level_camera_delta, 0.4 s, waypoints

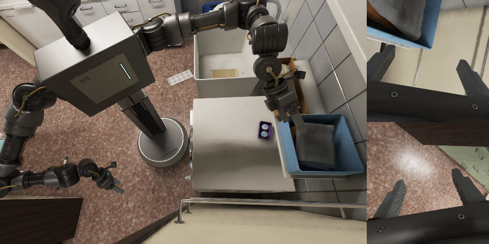R -454 923 40, 41 83 -38, 61 -56 -56, 73. L 297 558 218, 46 59 -67, -1 -75 -66, 98. Base. Camera 1042, -11 91 40, 99 12 0

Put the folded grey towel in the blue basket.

R500500500500500500515 L441510478491510506505 B500500500
